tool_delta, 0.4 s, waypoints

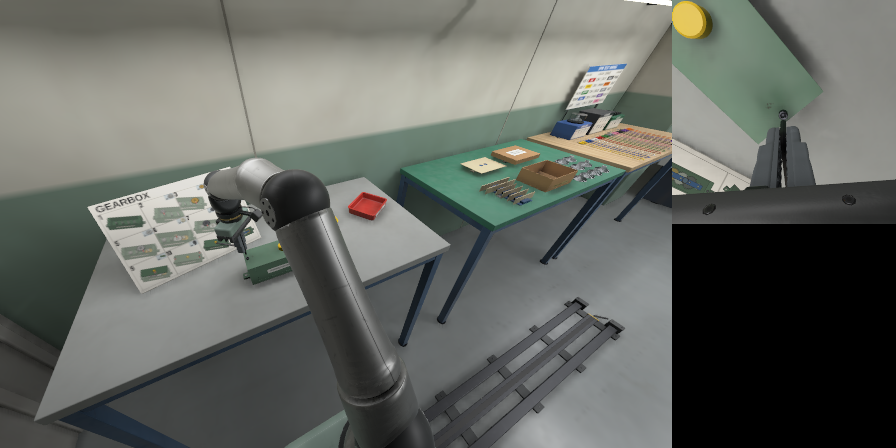R -299 522 538, 0 100 0, -17 0 -98, 4. Base. Camera 651, 0 62 78, 100 0 0

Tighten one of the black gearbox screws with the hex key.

R500500511500500500496
